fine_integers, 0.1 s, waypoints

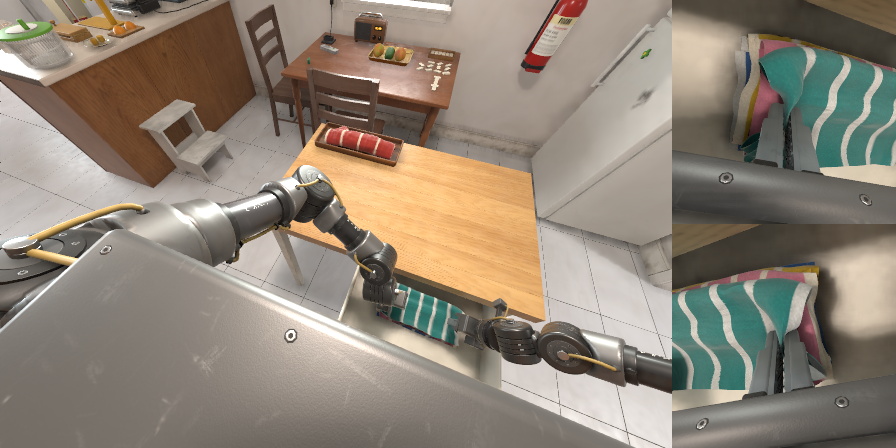R 358 -272 764, 24 28 -93, 4 -96 -28, 4. L 358 -74 764, 24 -28 -93, -3 -96 28, 4. Base. Camera 115 25 1520, 50 20 -84, 37 -93 0
35829,-27240,76391,-28334,-65,-3507,422,35834,-7425,76358,28319,69,3484,448,0,0,0

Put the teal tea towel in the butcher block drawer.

35826,-27322,76280,-28318,-67,-3507,310,35721,-7467,76187,28302,70,3477,0,-13,0,1
